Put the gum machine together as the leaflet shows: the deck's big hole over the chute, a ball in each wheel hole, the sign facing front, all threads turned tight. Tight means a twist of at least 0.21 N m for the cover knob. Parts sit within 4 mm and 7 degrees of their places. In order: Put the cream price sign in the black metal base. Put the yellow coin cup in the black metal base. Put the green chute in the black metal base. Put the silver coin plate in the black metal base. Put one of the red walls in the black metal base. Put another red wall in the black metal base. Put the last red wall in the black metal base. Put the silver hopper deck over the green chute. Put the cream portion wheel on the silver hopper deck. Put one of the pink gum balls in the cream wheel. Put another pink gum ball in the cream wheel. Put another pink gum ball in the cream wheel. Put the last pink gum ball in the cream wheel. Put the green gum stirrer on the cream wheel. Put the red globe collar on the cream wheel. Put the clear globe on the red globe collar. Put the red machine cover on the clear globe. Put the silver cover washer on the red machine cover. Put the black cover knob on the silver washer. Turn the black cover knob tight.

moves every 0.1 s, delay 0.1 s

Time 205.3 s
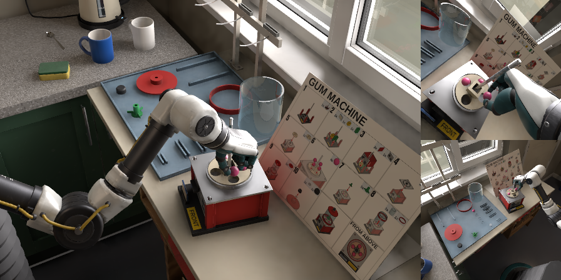C542 R513703454500600500588500548009t516529624i516562625m506545562r490543556l478542551e432699414

R498498501
hold
hold
hold
R498504500500501499500
R498509501
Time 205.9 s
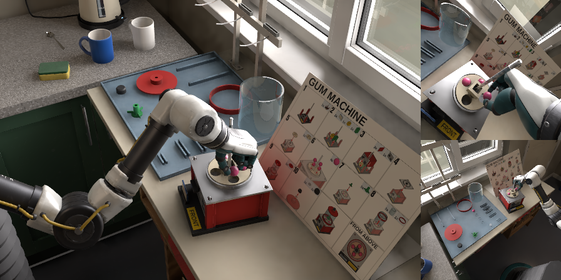C542 R513703454500600500588500548009t516529624i516562625m506545563r490543556l478542551e432699414

R498511501
R498509501
R498505500
hold
hold
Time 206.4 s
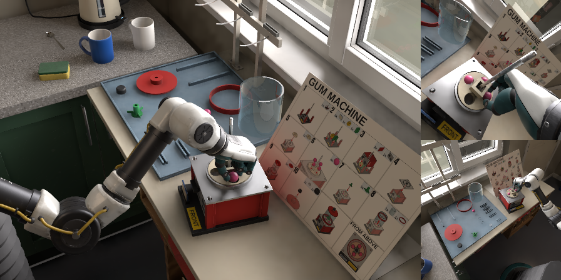C542 R513708455501600500588499547009t516529624i516562625m506545563r490543556l478542551e430702413

hold
Rt501506499i501494499
Rt499500500i500499500
Rt500498500i500502500
Rt500496500i500504500
Rt500492500i500510500m500500502r500499502l500499501
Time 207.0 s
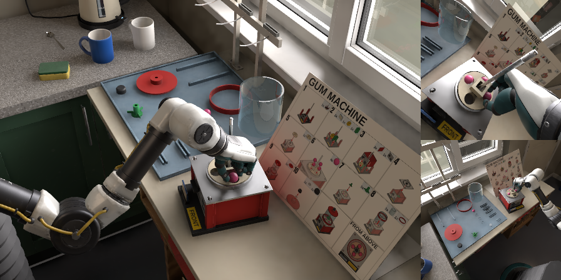C542 R513708455501600500588499547011t515528624i516563626m506545562r490543556l478542551e430702412

Rm500499507r500497503l500500503
Rt500496500m500498508r500498506l500499503
Ri499501499m500499507r500499504l501498506
Rt500501500m500500505
Rr500500502l500500503
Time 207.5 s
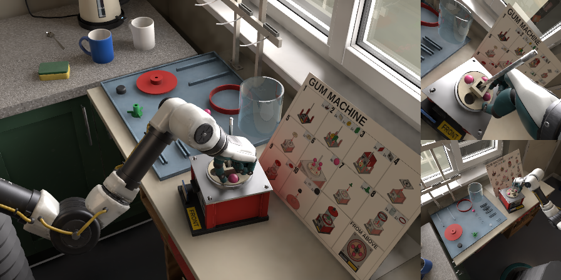C542 R513708455501600500588499547022t515521624i516573626m506543570r490541561l478540555e430702412

Rm500500502r500500502l500500502
Rr500500502
R499492501m500500501r500500502
R498482501r500500502
R498469501499499499500r500500502
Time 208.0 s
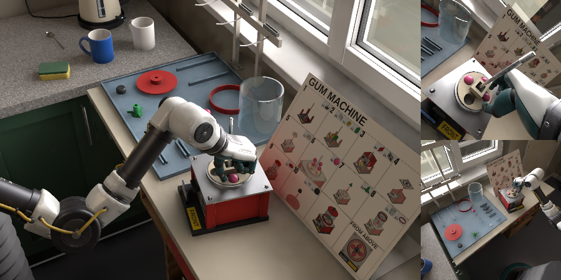C542 R513707455501600500588499547021t515521624i515572625m507543574r490541564l478539559e431702413

R497457501499498499500
R496448506497495499500
R494442514495490497500
R491447528494486496500
R489460544493484495500
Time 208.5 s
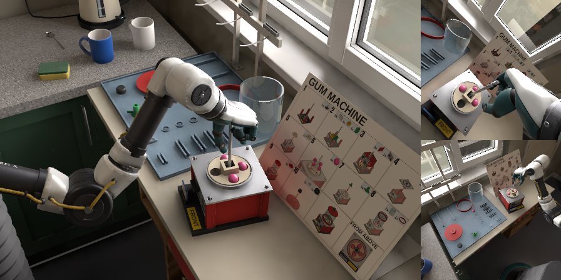C542 R512684458504600495583499556021t515521624i515572625m507543574r490540566l478539559e436692422

R488480557493483494500
R489500562493482493500
R491514561493481492500
R493523559493481492500
R493528558494481491500
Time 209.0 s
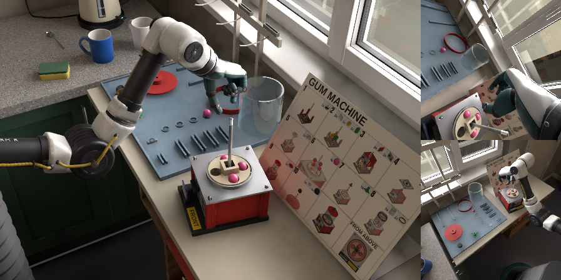C542 R508681487518597487562499579021t515521624i515572625m507543574r490540566l478539559e433685449

R493532556495481491500
R493534554496481490500
R493535553496480490500
R493536552497481490500
R492537551498481490500
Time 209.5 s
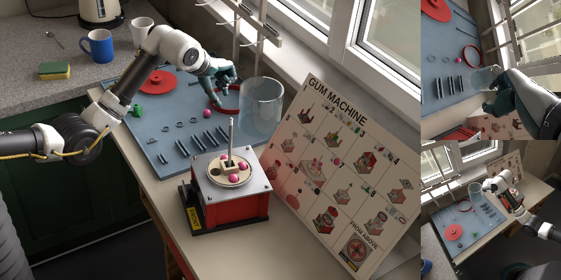C542 R506700517540591488529500596021t515521624i515572625m507543574r490540566l478539559e421689465

R489539551499482490500
R487539550499483490500
R484536547500484491500
R480532542500486492500
R480526531501490494500
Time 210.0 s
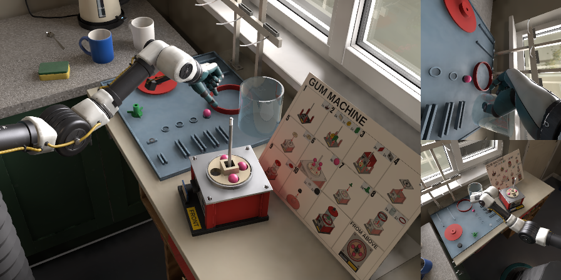C542 R501717540554584499502500600021t515521624i515572625m507543574r490540566l478539559e414690471

R484522519501494497500
R490514509
R495508503
R497502501
hold
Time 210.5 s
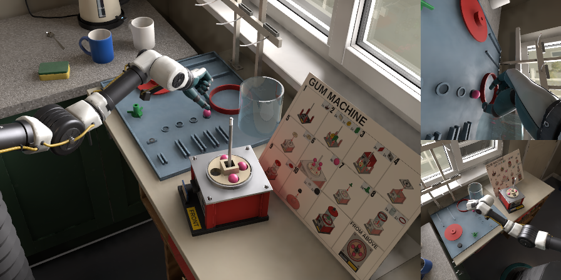C542 R496726548557582503495500600021t515521624i515572625m507543574r490540566l478539559e410691474

hold
R498498500
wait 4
R498508499500499499500
R497517498
R497522498
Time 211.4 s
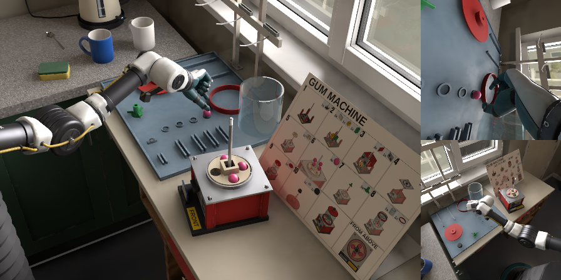C542 R496729548557582504494499600021t515521624i515572625m507543574r490540566l478539559e410692474

R499516499500500500500
R498510499
hold
R498498500
hold
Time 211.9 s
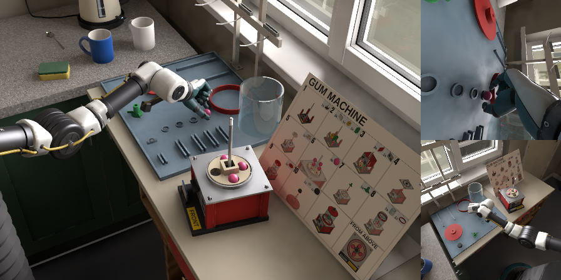C542 R495735547557582504494500600021t515521624i515572625m507543574r490540566l478539559e409694473

hold
Rt500505500i500496500
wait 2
Rt500504500i500496500
Ri500496500
Rt500504500
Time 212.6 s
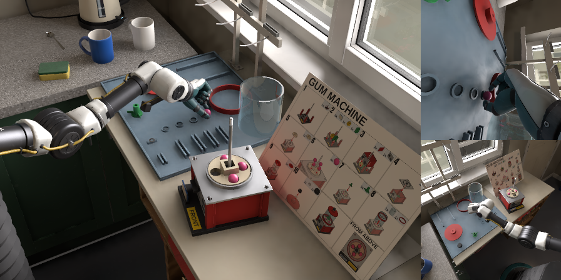C542 R495735548557582504494500600014t515527624i515568625m507543574r490540566l478539559e409694473

Rt499504500i500496500
Rt499499500i500496500
Rt500498500i500496500
Rt501504499i501498499
Rt501509498i501494498m500500498r500500498l501500499
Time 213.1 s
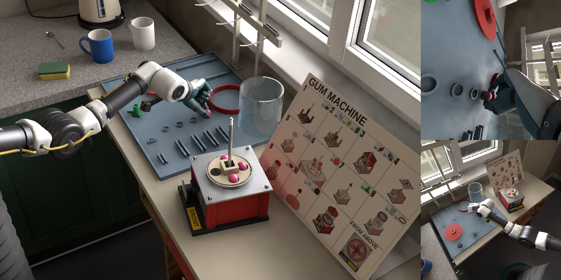C542 R495735548557582504494499600011t515527625i515564625m507543574r490540566l478539559e409694473

Rt501514497i501490497m500500497r500500497l501500497
Rt501512497i501490497
Rm500500497r500500497
Rm500500497r500500497l500500498
Rm500500497l500500498
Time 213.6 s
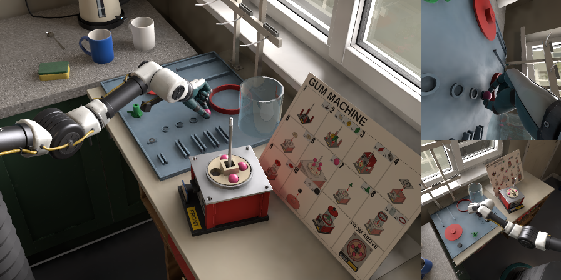C542 R495735547557582504494499600008t515530624i515563625m507543571r490540563l479539556e409694473

Rm500500497r500500497l500501498
R499497499
R500492495m500500497r500501497l500501498
R500485489
R499480477500501500500m500500497l500501498
R498478464m500501498r499501498
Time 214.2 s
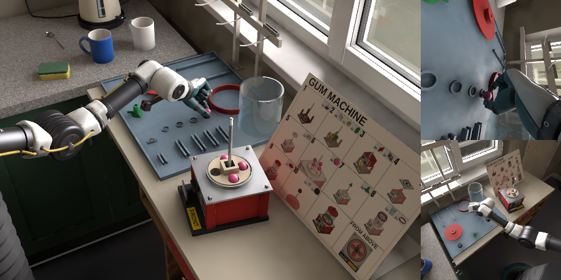C542 R496733546557582504494500600008t515530624i515563625m507543566r490541558l479541553e409695472

R496476451501501500500
R495474444501501500500
R494473441500502500500
R494474440500502500500
R495474440500502501500
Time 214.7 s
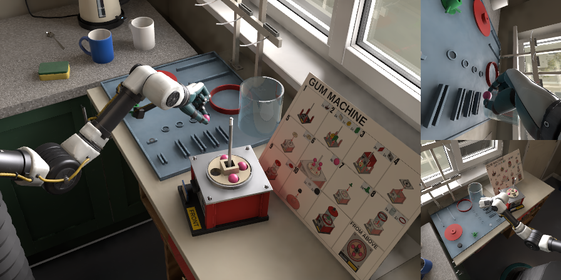C542 R494721522558581504496498600009t515530624i515563625m507544564r490542556l478541551e408710458

R497475439500502501500
R499475438499502501500
R501477438499502501500
R504478438499502500500
R506480439499502500500
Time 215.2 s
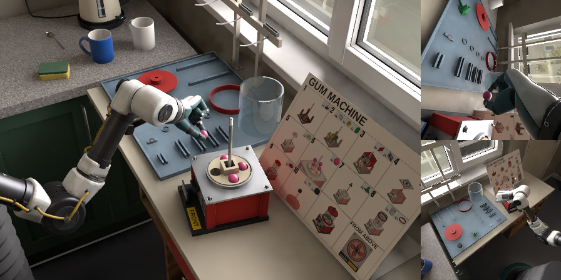C542 R494709491558582502499498600009t515530624i515563625m507544564r490542556l478541551e416716432

R509483444499502501500
R512487450
R514494462
R513499473500501500500
R508501486
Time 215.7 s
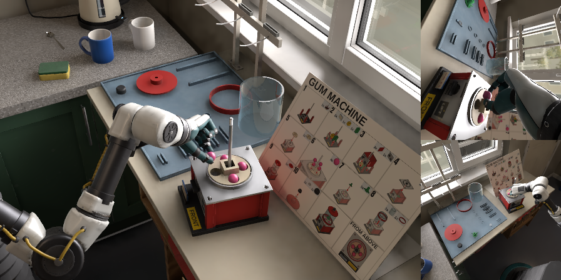C542 R499703464557582499502499600009t515530624i515563625m507544564r490542556l478541551e424705396

R503500495
R500499500
hold
hold
hold
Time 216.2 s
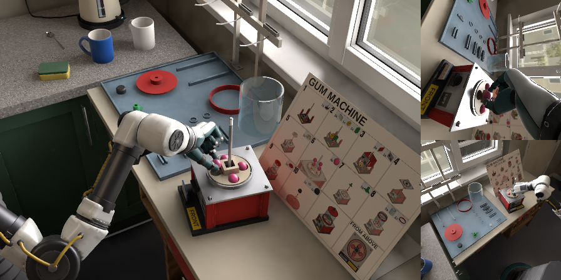C542 R502704460557582499503499600009t515530624i515563625m507544564r490542556l478541551e425702391

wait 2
R498504500499500500500
R498510500
R498512500499500499500
R499509500
R499504501
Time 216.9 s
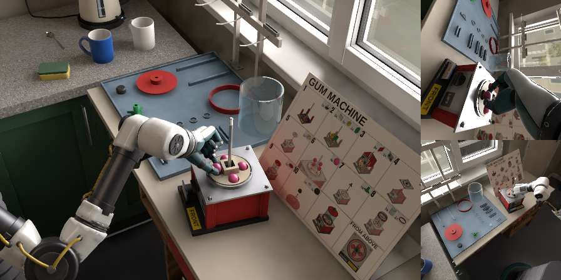C542 R501708460558582498503500600009t515530624i515563625m507544564r490542556l478541551e423704390

hold
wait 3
Rt500508498i501493498m500501499r500501500
Rt500503499i500497499m500500499
Rt500499500i500501500m500499500r500499500
Rt500497500i500503500m500499501r500499500
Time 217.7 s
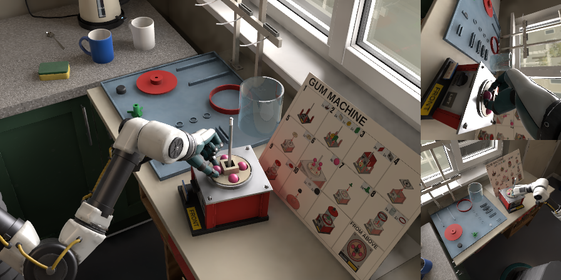C542 R502709460558581498503501600009t515530624i515564625m507545563r490542556l478541551e423705391

Rt500495500i500505500
Rt500492500i500508500m500500502r500499504l500499501
Ri500509500m500500506l501498506
Rt501497500i500508500m499500509r500499507
Rm499499507l500499503
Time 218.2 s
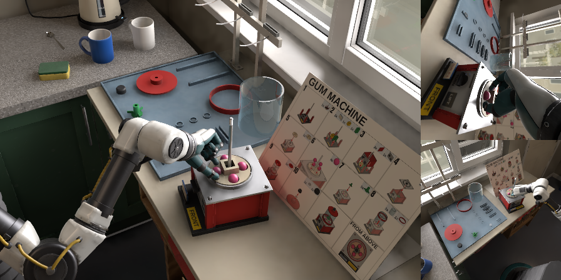C542 R502709460558581498503500600021t514522624i515571625m507544566r490540559l478540553e423705391

R498498500i500503501m499500505r500500504l500500502
R498497500t500502500i500500501r500500503l500500503
R495491501t501507499i501494500m500501500r500501501l501500501
R492485501t501510498i501489498m501500497r500500497l501501498
R489480501t501509498i501489498r500500497
